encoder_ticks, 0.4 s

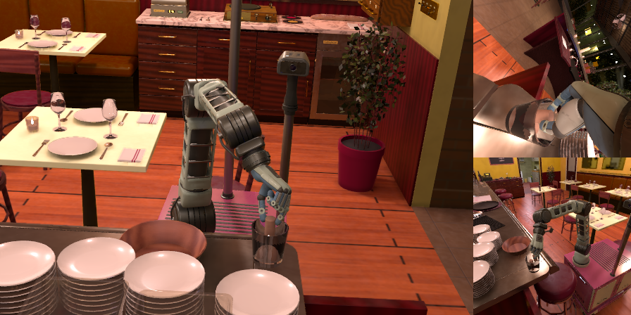R joints -21 8 -2 79 24 55 -72, 842 185 97, 41 -9 -91, 25 97 1, 10, tips 13 22 104, 13 52 106, 6 38 53, -8 36 47, -18 35 43. Camera 1967 168 727, -92 -6 -40, -8 100 5
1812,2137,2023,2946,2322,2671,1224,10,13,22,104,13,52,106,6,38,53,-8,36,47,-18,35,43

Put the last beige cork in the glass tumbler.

1812,2137,2023,2951,2322,2667,1223,9,13,21,104,13,53,106,6,37,53,-8,35,47,-18,35,43
